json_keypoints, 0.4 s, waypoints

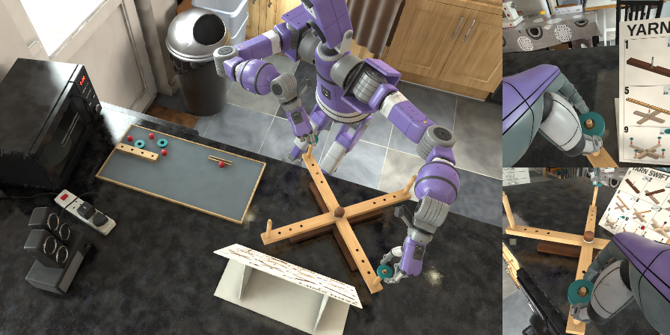R 311 176 192, -36 22 -91, 52 86 0, 23, tips 15 20 124, 15 72 126, 7 45 63, -10 43 55. L 492 664 192, 32 -27 -91, -63 -77 0, 23, tips 16 -20 124, 15 -71 125, 7 -45 63, -10 -44 56. Base. Camera 1072 738 1345, -37 -43 -82, -77 64 1
{"right": {"points": [354.7, 149.8, 300.9, 300.0, 157.5, 192.3, 322.2, 194.4, 192.2], "thumb": [15.3, 20.3, 124.3], "index": [15.4, 71.7, 125.6], "middle": [6.5, 45.0, 63.1], "ring": [-9.9, 43.5, 55.5]}, "left": {"points": [452.7, 696.0, 301.0, 478.1, 647.6, 192.1, 505.1, 680.7, 192.0], "thumb": [15.5, -20.4, 124.3], "index": [14.6, -71.4, 125.3], "middle": [6.6, -44.9, 62.7], "ring": [-9.9, -43.6, 55.7]}, "base": [0.0, 0.0, 0.000]}

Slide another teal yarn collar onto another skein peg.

{"right": {"points": [354.2, 149.5, 251.2, 303.3, 163.7, 142.5, 317.8, 187.8, 142.5], "thumb": [16.2, 29.0, 122.5], "index": [16.3, 63.1, 124.2], "middle": [6.5, 45.0, 63.2]}, "left": {"points": [452.6, 696.2, 250.7, 482.6, 653.5, 141.7, 500.2, 675.1, 141.7], "thumb": [15.4, -30.0, 123.2], "index": [15.8, -62.1, 123.4], "middle": [6.6, -44.7, 63.1], "ring": [-9.9, -43.7, 55.7]}}
